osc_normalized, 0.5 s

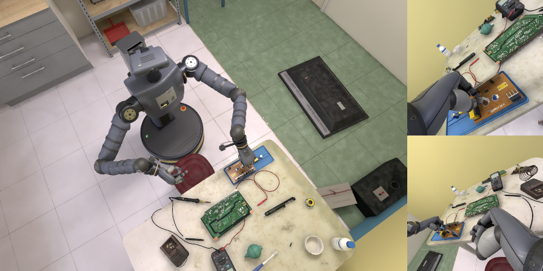R 532 -195 913, 24 88 -42, 95 -29 -8, 0, tips 21 44 80, 18 48 125, 6 44 75, -10 40 66, -22 39 60. L 687 81 823, 7 -2 -100, -98 17 -7, 0, tips 15 -40 125, 17 -53 126, 7 -43 75, -10 -40 66, -21 -39 60. Base. Camera 847 -287 2137, -31 22 -93, 65 76 -4

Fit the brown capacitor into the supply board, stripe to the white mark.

[0.000, 0.000, 0.000, 0.000, 0.000, 0.000, 1.00, 0.000, 0.000, 0.000, 0.000, 0.000, 0.000, 0.000, 0.000, 0.000, 0.000, 0.000, 0.000, 0.000, 0.000, 0.000, 0.005, 0.007, -0.067, 0.000, 0.000, 0.000, 1.00, 0.000, -0.014, -0.006, -0.003, 0.013, -0.005, 0.000, 0.000, -0.020, 0.000, 0.000, -0.020, -0.002, -0.003, -0.020, 0.000, 0.000, 0.000]
